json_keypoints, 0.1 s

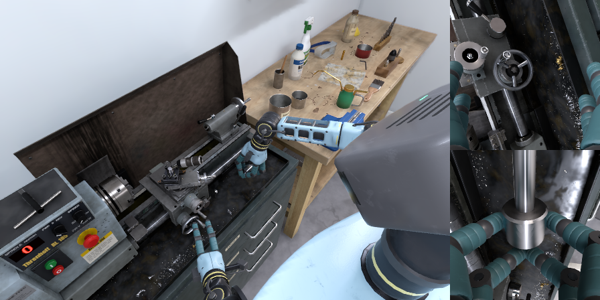R 559 -104 84, 6 29 -95, -91 -36 -17, 32, tips 19 -24 130, 19 24 131, -19 5 130, -19 -4 130. L 364 137 104, 86 -11 -50, -48 18 -86, 112, tips 19 66 131, 19 -66 131, -19 -66 131, -19 66 131. Camera 35 206 857, 62 -28 -73, -43 -90 -3
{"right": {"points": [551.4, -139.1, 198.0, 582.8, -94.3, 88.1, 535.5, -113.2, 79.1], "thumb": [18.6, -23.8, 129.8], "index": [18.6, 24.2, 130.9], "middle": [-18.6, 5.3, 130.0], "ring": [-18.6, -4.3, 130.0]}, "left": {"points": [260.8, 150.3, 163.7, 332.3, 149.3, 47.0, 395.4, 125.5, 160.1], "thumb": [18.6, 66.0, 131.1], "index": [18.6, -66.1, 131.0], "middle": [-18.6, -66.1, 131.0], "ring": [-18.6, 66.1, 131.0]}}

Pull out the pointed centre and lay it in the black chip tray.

{"right": {"points": [553.5, -146.9, 154.8, 578.2, -105.7, 43.3, 544.5, -119.2, 36.9], "thumb": [18.6, 3.2, 118.3], "index": [18.6, -18.4, 105.9], "middle": [-18.6, -30.3, 100.5], "ring": [-18.6, 32.2, 99.5]}, "left": {"points": [260.5, 150.7, 163.7, 332.0, 149.6, 47.0, 395.0, 125.9, 160.2], "thumb": [18.6, 66.1, 131.0], "middle": [-18.6, -66.2, 131.0], "ring": [-18.6, 66.2, 131.0]}}
